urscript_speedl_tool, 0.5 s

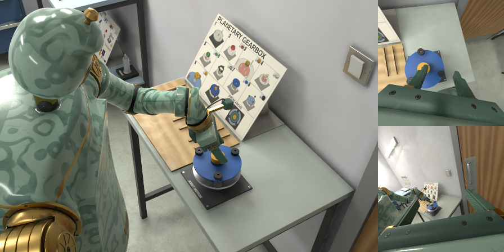R 140 549 267, 32 7 94, 94 6 -33, 110. L 93 865 819, 46 89 5, 8 1 -100, 62. Base. Camera 1867, 0 69 73, 100 0 0

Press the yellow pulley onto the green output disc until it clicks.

halt
